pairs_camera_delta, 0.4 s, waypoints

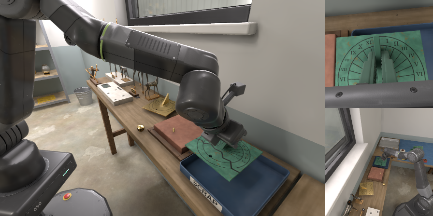R 190 91 444, 55 49 68, 57 38 -73, 8. Camera 383, -3 -88 -47

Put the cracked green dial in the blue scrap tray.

position x=+20 y=+34 z=-24 rotation rx=-0.2 ry=+0.4 rz=+0.0 grip=-7
